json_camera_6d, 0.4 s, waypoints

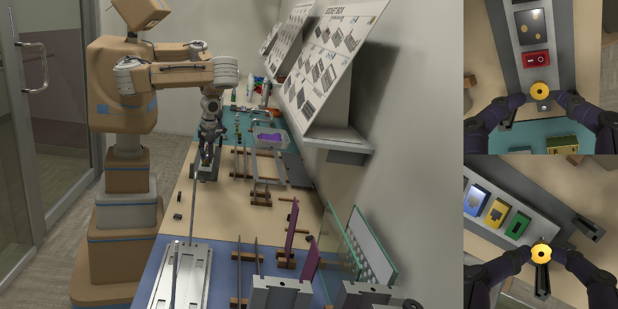R -108 23 1295, -11 91 40, 50 40 -77, 16, tips 0 -17 145, 0 16 146. L -102 -95 1553, -12 91 40, -99 -16 5, 31, tips 0 24 146, 0 -24 146. Base. Camera 627, 12 -91 -40
{"right": {"position": [-0.108, 0.023, 1.295], "rotation": [0.861, -0.110, 0.497, 0.497, 0.398, -0.771], "gripper": 0.016, "thumb": [0.000, -0.017, 0.145], "index": [0.000, 0.016, 0.146]}, "left": {"position": [-0.102, -0.095, 1.553], "rotation": [-0.111, 0.390, -0.914, -0.986, -0.158, 0.052], "gripper": 0.031, "thumb": [0.000, 0.024, 0.146], "index": [0.000, -0.024, 0.146]}, "base": [0.000, 0.000, 0.000]}

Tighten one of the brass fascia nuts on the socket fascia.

{"right": {"position": [-0.108, 0.024, 1.294], "rotation": [0.861, -0.110, 0.497, 0.497, 0.398, -0.772], "gripper": 0.002, "thumb": [0.000, -0.001, 0.137], "index": [0.000, -0.005, 0.136]}, "left": {"position": [-0.102, -0.096, 1.554], "rotation": [-0.110, 0.390, -0.914, -0.986, -0.160, 0.050], "gripper": 0.031, "thumb": [0.000, 0.024, 0.146], "index": [0.000, -0.023, 0.147]}, "base": [0.000, 0.000, 0.000]}
